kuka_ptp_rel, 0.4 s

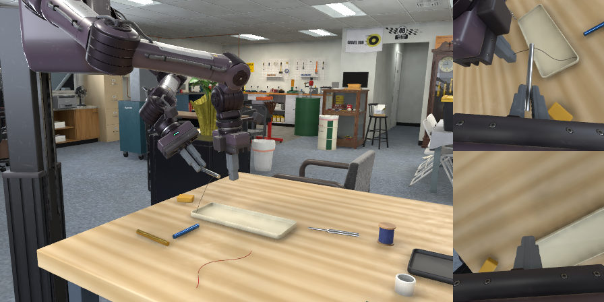R joints 54 40 -65 79 -76 -26 -93, 527 -212 90, 9 7 -99, 52 -85 -1, 0. L joints 52 7 -101 92 -9 -64 -130, 433 -172 107, 64 -32 -70, -75 -45 -48, 9. Torso joints 899. Camera 486 -1172 334, 2 98 -18, 100 -2 1

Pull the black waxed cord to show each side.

R: PTP_REL {A1 2.95, A2 -1.61, A3 -2.29, A4 -2.03, A5 -0.20, A6 1.41, A7 0.77}
R: GRIP(0.2)
L: PTP_REL {A1 -0.47, A2 -0.93, A3 0.37, A4 1.09, A5 -0.46, A6 -2.11, A7 0.13}
L: GRIP(0.1)
SET_torso({t1 -0.9})
